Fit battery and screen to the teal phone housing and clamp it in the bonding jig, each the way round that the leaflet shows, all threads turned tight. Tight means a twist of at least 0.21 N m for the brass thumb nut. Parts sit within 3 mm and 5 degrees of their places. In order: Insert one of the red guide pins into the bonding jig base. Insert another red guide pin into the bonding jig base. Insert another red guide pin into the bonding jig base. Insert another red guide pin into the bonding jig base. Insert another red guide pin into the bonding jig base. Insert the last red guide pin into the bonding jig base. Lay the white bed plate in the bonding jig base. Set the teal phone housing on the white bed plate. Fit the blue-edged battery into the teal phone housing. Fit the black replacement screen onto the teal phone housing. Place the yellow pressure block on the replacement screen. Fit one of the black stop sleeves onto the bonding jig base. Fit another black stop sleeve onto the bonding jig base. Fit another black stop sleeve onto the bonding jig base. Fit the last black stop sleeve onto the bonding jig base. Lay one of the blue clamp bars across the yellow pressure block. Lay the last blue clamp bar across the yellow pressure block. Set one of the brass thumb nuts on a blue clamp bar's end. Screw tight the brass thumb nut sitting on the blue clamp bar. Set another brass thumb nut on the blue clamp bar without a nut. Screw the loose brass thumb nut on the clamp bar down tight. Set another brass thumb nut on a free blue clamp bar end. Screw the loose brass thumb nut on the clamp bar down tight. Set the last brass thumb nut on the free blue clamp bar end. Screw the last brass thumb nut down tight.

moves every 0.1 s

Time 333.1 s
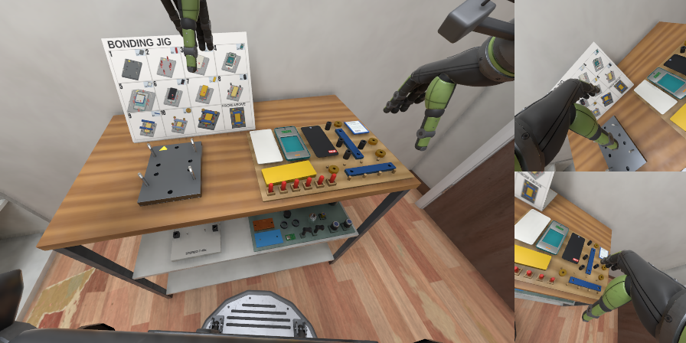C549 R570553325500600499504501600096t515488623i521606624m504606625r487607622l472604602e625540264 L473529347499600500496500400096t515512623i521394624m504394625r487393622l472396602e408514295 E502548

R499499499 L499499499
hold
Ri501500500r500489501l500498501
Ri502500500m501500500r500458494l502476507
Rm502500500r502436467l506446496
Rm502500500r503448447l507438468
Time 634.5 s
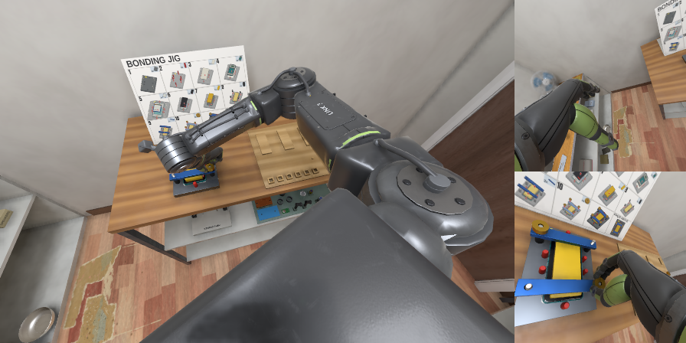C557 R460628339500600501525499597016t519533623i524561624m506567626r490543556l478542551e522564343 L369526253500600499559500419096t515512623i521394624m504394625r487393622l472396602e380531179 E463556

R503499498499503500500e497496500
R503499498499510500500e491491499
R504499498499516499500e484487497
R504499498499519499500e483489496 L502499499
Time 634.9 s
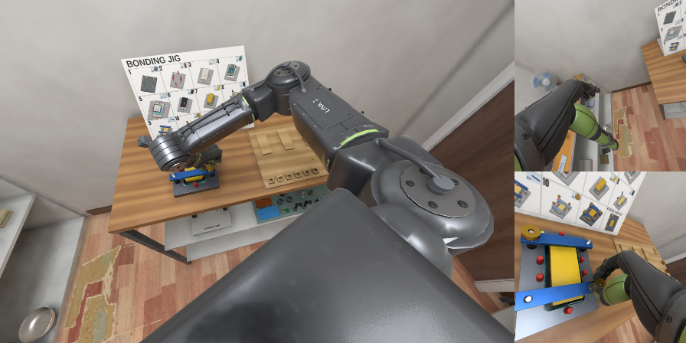C557 R460628339500600501541500591011t523537622i524559624m506567626r490543556l478542551e518561342 L369526253500600499559500419096t515512623i521394624m504394625r487393622l472396602e380531179 E463556

R505499497499516499500t496521491m500478490e488492497
R505499495499509500500t495519491m500483493e493496498
R505499493t493512495i499492497m499482493
Ri499491497
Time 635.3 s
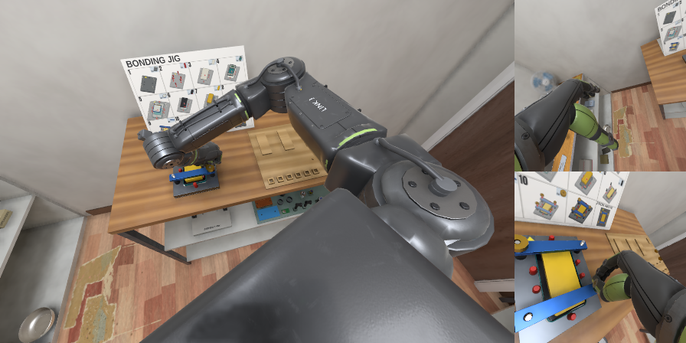C557 R460628339499600501552500585000t526551617i523556623m507564626r490543556l478542551e515558341 L370526252500600499559500419096t515512623i521394624m504394625r487393622l472396602e380531178 E463556

Rt493510496m498481492
R501499499500500500500t493510495i498490496
Rt493511495i497489496m498480491
R501499497i498488496
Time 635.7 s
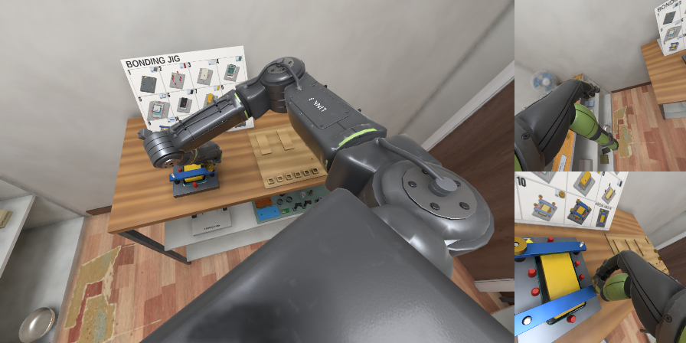C557 R460628341499600502553499585000t525552618i523557624m505561625r490543556l478542551e515558342 L369526252499600500559500419096t515512623i521394624m504394625r487393622l472396602e380531178 E463556

Rm499482492
Rt494512494
R500499499500500500500i497485494
Rm501483492
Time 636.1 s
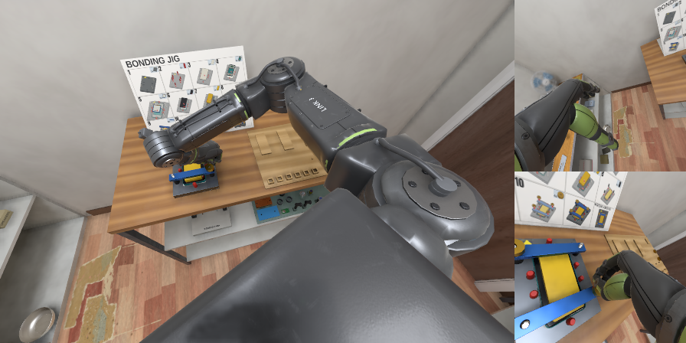C557 R460628342500600503553498585000t524553618i523559625m504557625r490543556l478542551e514558342 L369526253499600499559500419096t515512623i521394624m504394625r487393622l472396602e379531178 E463556

Ri497485494
R499499496t496510493
Ri498486495m500485492
R499499496499499501500t495503496i499490497m500490494r500500501l500500501
Rt493485503i501503500m501503498r500497503l501499503
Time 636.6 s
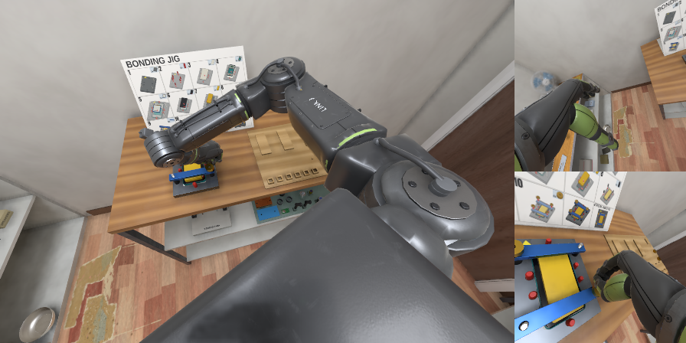C557 R460628342499600503553498585000t522552616i522558625m506557625r490543556l478542551e514558342 L369526253499600499559500419096t515512623i521394624m504394625r487393622l472396602e379531179 E463556

R498499496t492468506i502514502m501515500r500498506l501498507
Rt493465507i501518502m500517501r500498509l500498505
Rt494462507i501515501m500515501l500499503
Rt495466506i500507500m500507501l500500502
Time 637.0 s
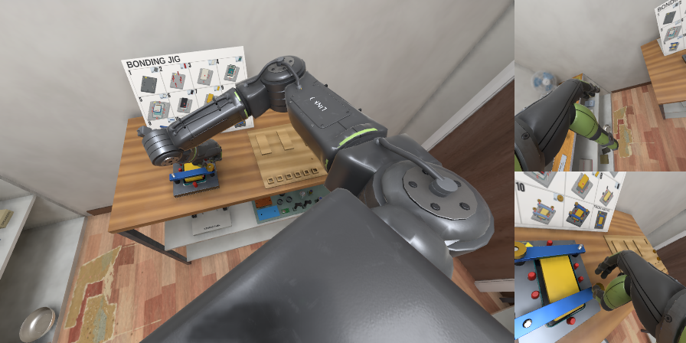C556 R459626342499600503553498585024t517534619i524575627m506573625r490540564l478539557e514558342 L369526253499600500559500419096t515512623i521394624m504394625r487393622l472396602e379531179 E463556

Rt495469504i500501499m500502500
Rt496471503r500500501
R501503497498482499500t500496501l500500502
R503500492498460498500t502510501
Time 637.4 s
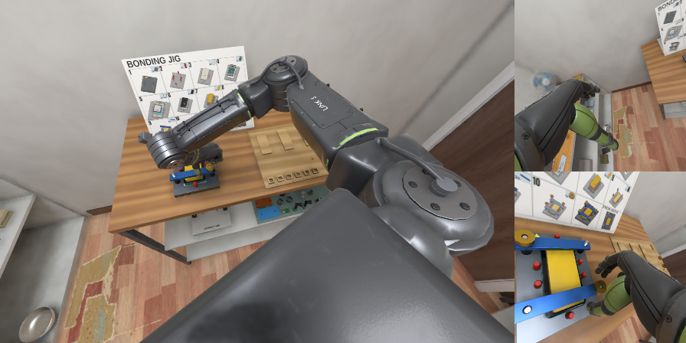C557 R460628340500600500537500593054t513506624i524576626m506575625r490540566l478539559e516558343 L369526253500600499559500419096t515512623i521394624m504394625r487393622l472396602e380531179 E463556

R504499492499449499500t502514501i500499500e531482510
R503499496500447500500e536482509
R501499500500447500500t501505500i500499499e542484508
R501499500500447500500
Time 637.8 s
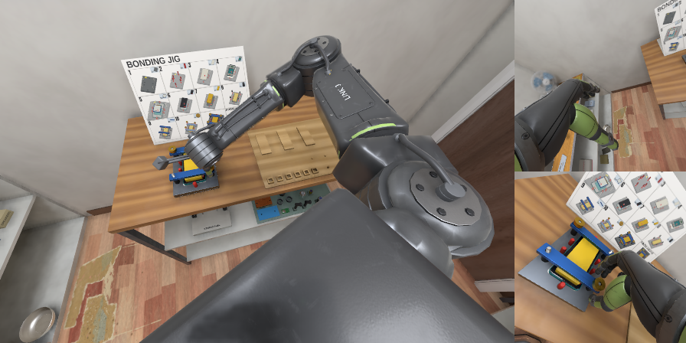C556 R460628339501600500459500591042t515518624i524574625m506575625r490540566l478539560e531551347 L369526253499600500559500419096t515512623i521394624m504394625r487393622l472396602e379531179 E463556

R501498500500462501500
R501498500500484501500t500501500
hold
hold
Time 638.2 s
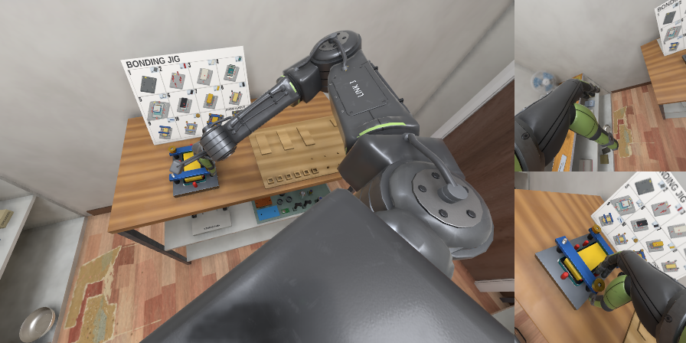C556 R460628339500600500438500579041t515519624i524574625m506575625r490540566l478539560e540549347 L369526253500600499559500419096t515512623i521394624m504394625r487393622l472396602e379531179 E463556

R502500501t500502500i500499500m500498500
R504500501t500512500i500489500m500488500
hold
R502499500500502500500t500512500i500489500m500488500e497497500
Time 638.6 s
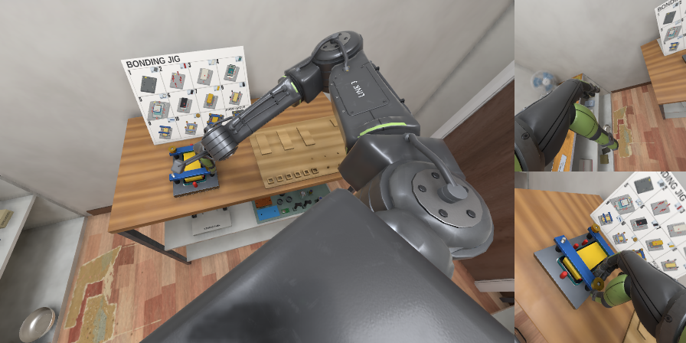C556 R461628339500600500439500579023t515528625i524565625m506566626r490540566l478539560e540549347 L369526253500600499559500419096t515512623i521394624m504394625r487393622l472396602e379531179 E463556

R501499500500510500500t500502499i499500500m500499499e490498500
R501500500500519500500t501513495i499496498m500494496r500500498l501500498
R501500499500524500500t503525490i498491496m499489494r500500497
R501499499500525500500t504530488i498487496m499486494l501500497
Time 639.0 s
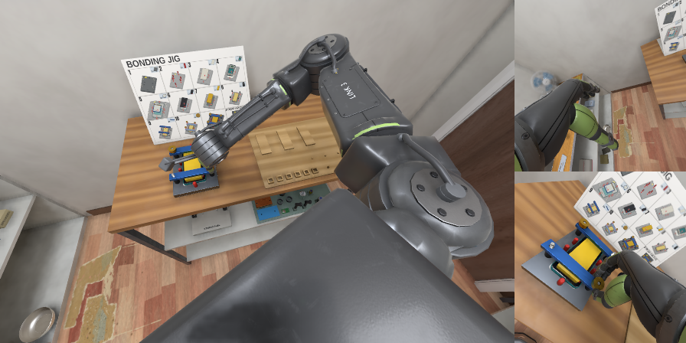C556 R461628339500600500463500593020t513530623i523564624m506565625r490540564l479540558e534550347 L369526253500600500559500419096t515512623i521394624m504394625r487393622l472396602e379531179 E463556

R501499500500526500500i498487496r500500497
R501498500500526500500t508529489i498486496m499484494r500500497l500500498e478505497
R502498500500525500500r500500497l500500498
R503499500500524500500t513529489i498488496r500500497l500500498
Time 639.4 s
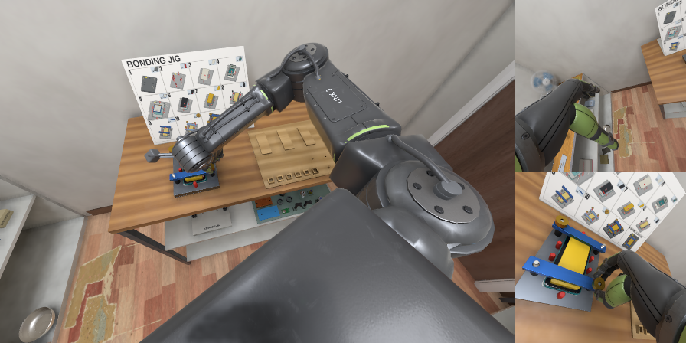C556 R461628339500600500500500600018t508531623i524563625m505565625r490540561l479540555e526554346 L369526253500600499559500419096t515512623i521394624m504394625r487393622l472396602e380531179 E463556

R503499500500519500500
R501498499500512500500t514529488i497486495r500501497l500501498
R500498499500509500500
R500499500500508500500
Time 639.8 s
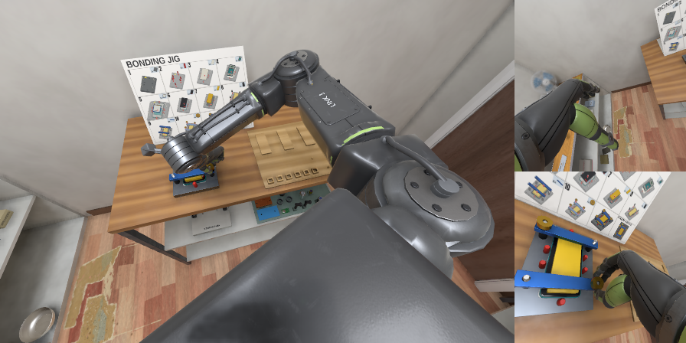C557 R461628339500600500518500598017t508531623i524564625m505563625r490541558l479541553e521556344 L369526253499600499559500419096t515512623i521394624m504394625r487393622l472396602e379531179 E463556

R500499500500509500500t515529488i497485494r499501498l500501498e492499498
R500498499500509501500
R500498500500509501500t517529488m501487494
R500499500500509500500i496484494r500502499
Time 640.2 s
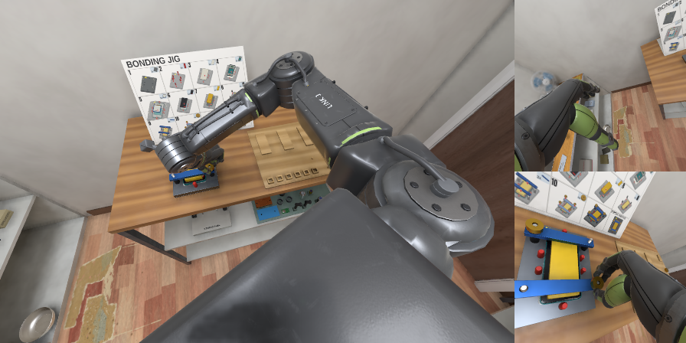C556 R461628339500600500531500595018t511531623i525564625m505563625r490541556l478541551e519556344 L369526253500600500559500419096t515512623i521394624m504394625r487393622l472396602e379531179 E463556

R500499500500509500500
R499498500500508501500
R498499500500508501500
R498499500500510500500
